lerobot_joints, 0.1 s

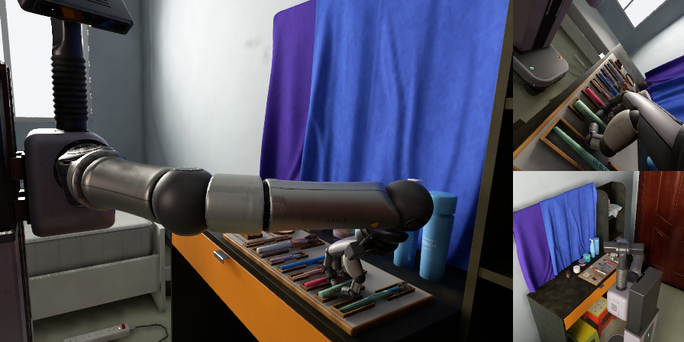R joints 101 77 77 56 -51 -101 -105, 412 -466 763, 0 0 -100, 6 100 0, 5, tips 14 26 91, 15 49 92, 6 37 54, -8 36 48. Torso joints 557. Base. Camera 6 -849 1061, 51 84 -18, 86 -51 3
{"j1.pos": 101.2, "j2.pos": 77.4, "j3.pos": 76.9, "j4.pos": 55.7, "j5.pos": -51.2, "j6.pos": -100.6, "j7.pos": -105.2, "grip.pos": 6, "thumb_x.pos": 14.5, "thumb_y.pos": 26.0, "thumb_z.pos": 90.5, "index_x.pos": 15.4, "index_y.pos": 48.8, "index_z.pos": 91.5, "middle_x.pos": 5.7, "middle_y.pos": 37.5, "middle_z.pos": 53.8, "ring_x.pos": -8.3, "ring_y.pos": 36.1, "ring_z.pos": 47.9, "t1.pos": 557.5, "forward.pos": 0.0, "left.pos": 0.0, "turn_left.pos": 0.0}

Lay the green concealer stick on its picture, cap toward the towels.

{"j1.pos": 101.2, "j2.pos": 77.4, "j3.pos": 76.9, "j4.pos": 55.7, "j5.pos": -51.2, "j6.pos": -100.6, "j7.pos": -105.2, "grip.pos": 11, "thumb_x.pos": 14.5, "thumb_y.pos": 22.5, "thumb_z.pos": 90.4, "index_x.pos": 15.3, "index_y.pos": 51.8, "index_z.pos": 91.0, "middle_x.pos": 5.7, "middle_y.pos": 37.5, "middle_z.pos": 53.7, "ring_x.pos": -8.3, "ring_y.pos": 36.1, "ring_z.pos": 47.8, "t1.pos": 557.5, "forward.pos": 0.0, "left.pos": 0.0, "turn_left.pos": 0.0}
